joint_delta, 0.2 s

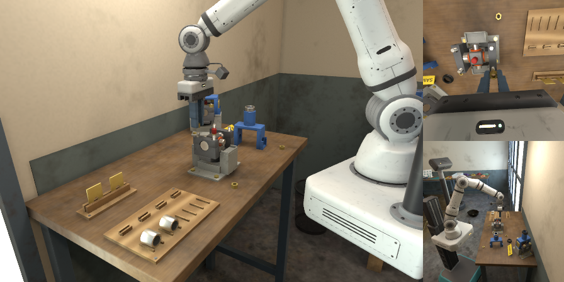R joints -44 21 104 0 55 -161, 427 348 160, 1 0 -100, -41 91 0, 16. Torso joints 484. Base. Camera -253 770 407, 77 -53 -36, -57 -82 -2

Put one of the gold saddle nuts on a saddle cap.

R501503507500489488484 B500500500
